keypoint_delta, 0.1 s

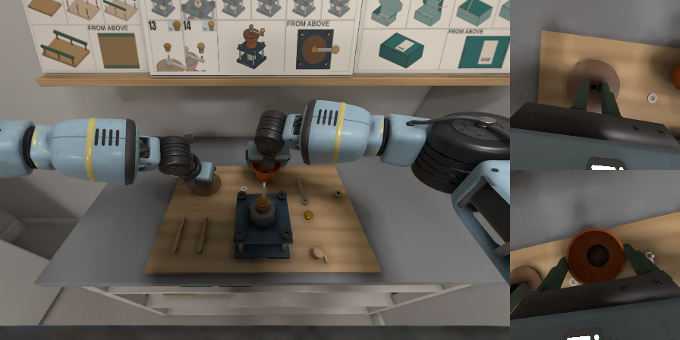R 38 419 439, 0 90 44, 100 0 0, 99. L -168 458 400, 6 90 44, 99 0 -12, 21. Base. Head 0 46. Camera 1351, 0 72 70, 100 0 0

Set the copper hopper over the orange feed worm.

R499490497510500500490500500 L500500500479500503521500498 B500500500 E500499
